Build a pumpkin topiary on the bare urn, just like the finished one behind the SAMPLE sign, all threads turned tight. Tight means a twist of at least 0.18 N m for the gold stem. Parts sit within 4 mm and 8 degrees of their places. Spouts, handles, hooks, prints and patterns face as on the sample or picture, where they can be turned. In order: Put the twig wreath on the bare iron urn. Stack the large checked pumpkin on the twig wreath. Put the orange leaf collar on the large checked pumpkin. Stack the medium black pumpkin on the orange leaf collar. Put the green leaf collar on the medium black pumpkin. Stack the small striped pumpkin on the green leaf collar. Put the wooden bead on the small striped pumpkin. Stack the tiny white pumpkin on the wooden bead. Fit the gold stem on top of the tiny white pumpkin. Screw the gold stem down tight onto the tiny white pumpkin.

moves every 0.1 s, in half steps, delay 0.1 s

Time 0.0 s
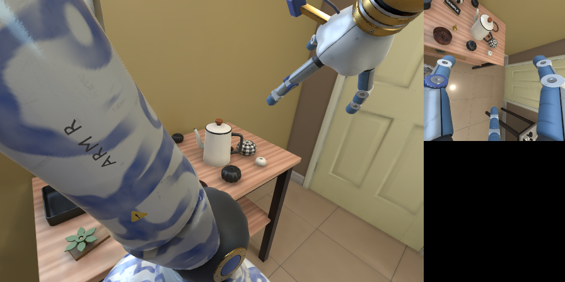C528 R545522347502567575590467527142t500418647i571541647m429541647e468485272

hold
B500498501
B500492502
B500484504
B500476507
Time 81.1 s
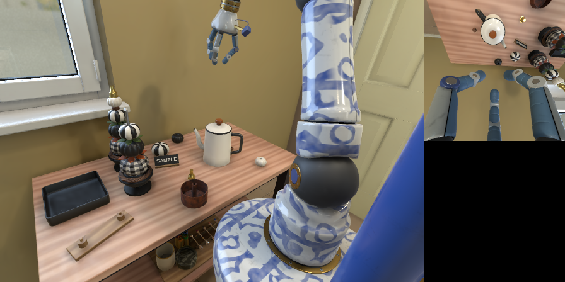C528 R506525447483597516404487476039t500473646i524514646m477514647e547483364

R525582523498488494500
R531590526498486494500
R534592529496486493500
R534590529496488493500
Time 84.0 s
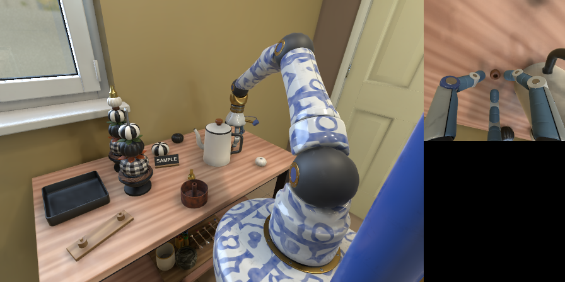C528 R529616464497600498421496439039t500473646i524514646m477514647e553513399

R496532498t500502500i498499500m502499500
R497528500i497498499m503498499
R498520501t500505498i493496497m507496497
Rt500501500i499500500m501500500
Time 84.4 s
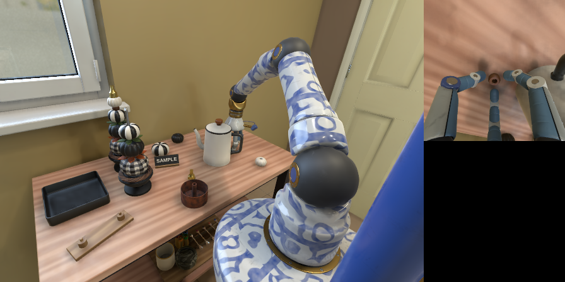C528 R528622464497600497421496439036t500474646i523513646m478513646e552516400

Rt500503499i497499499m503498499
Rt500503499i497498499m503498499
Rt500504499i495497498m506496498
Rt500504499i495497498
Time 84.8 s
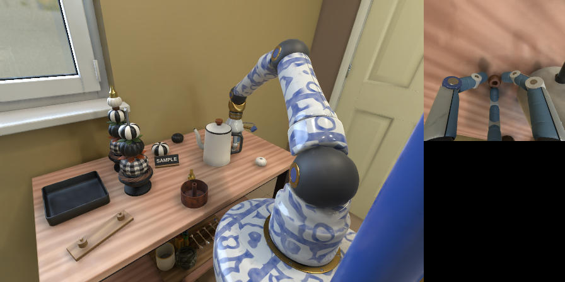C528 R528623464497600498421496439027t500478645i519511645m482510645e552516401

R502500499i496498499m504498499
Rt500496502i504502503m496502503
Rt500499501i501500501m500500501
Rt500503499i496498498m504498498
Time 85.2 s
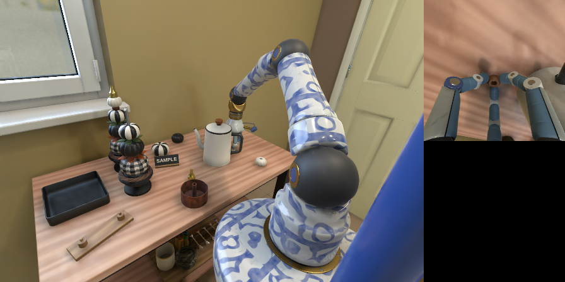C528 R528623464497600498421496439022t500480645i516510645m485509645e552516401

Rt500505499i494496498m507496497
Rm505497498
Ri496498499
hold
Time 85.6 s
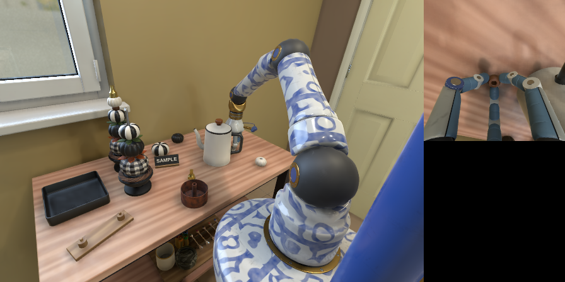C528 R528623464497600498421496439019t500481645i516509645m486508645e552516401

hold
R500488500
R501470502500502500500
R508444506503506500500
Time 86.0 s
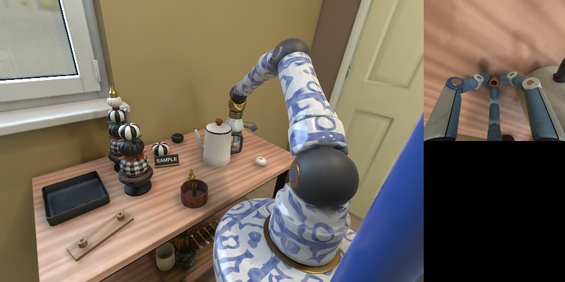C528 R528622464497600498421496439019t500481646i516509645m486508645e552516400

R514420509505512503500
R512402508508518503500
R504394507508522503500
R491390502508524503500
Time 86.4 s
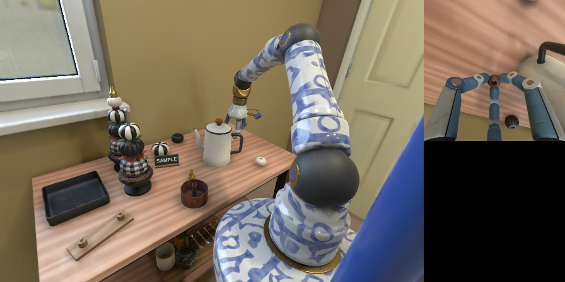C528 R530604466496600503415498447019t500481646i516509645m486508645e554507395

R480392496508524506500
R466400485508524506500
R453406477507524505500
R442410471505524506500i495497498
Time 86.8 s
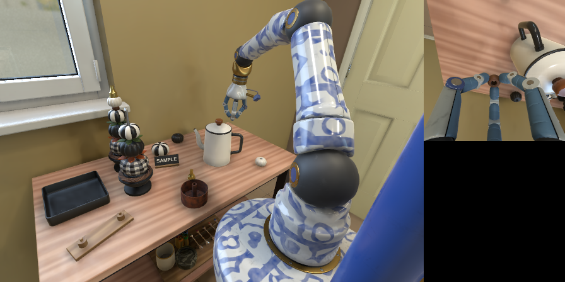C528 R525582464493599511407497463019t500481646i516509645m486508645e552497385

R437416468505524506500
R432426462502524506500
R426432456501524504500i496498498
R425438451500524506500
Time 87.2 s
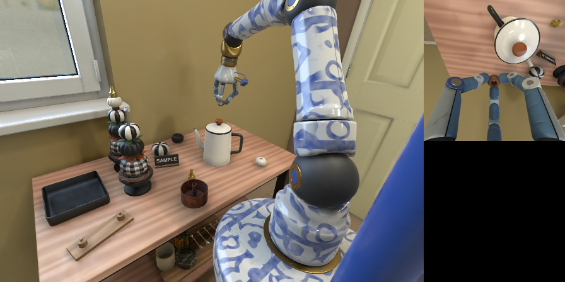C528 R511565457492598516402495481019t500481646i515509645m486508645e547489374

R423442448500524506500
R420446445498524504500
R419452444497524505500
R419456441495524504500
